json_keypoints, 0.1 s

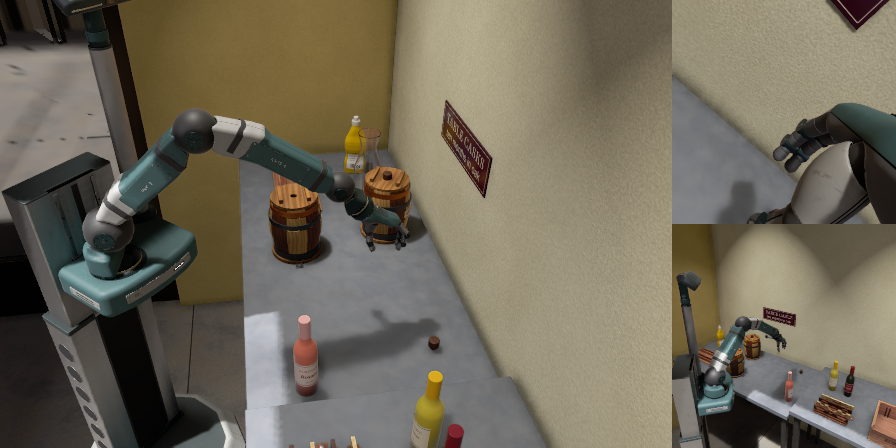R 574 448 255, 6 3 -100, 75 65 6, 53, tips 15 13 124, 24 81 126, 7 80 125. Base. Camera 1109 -609 1169, -44 68 -58, 83 55 1
{"arm": {"points": [567.3, 444.4, 374.8, 547.0, 424.1, 252.7, 601.8, 471.8, 257.4], "thumb": [15.4, 12.8, 124.3], "index": [24.2, 81.1, 125.6], "middle": [6.7, 80.0, 125.3]}, "base": [0.0, 0.0, 0.000]}

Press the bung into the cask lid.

{"arm": {"points": [607.3, 423.0, 332.7, 586.2, 420.4, 210.5, 639.4, 453.6, 216.8], "thumb": [15.5, 19.6, 123.8], "index": [23.6, 75.5, 125.0], "middle": [6.7, 75.0, 124.7]}}
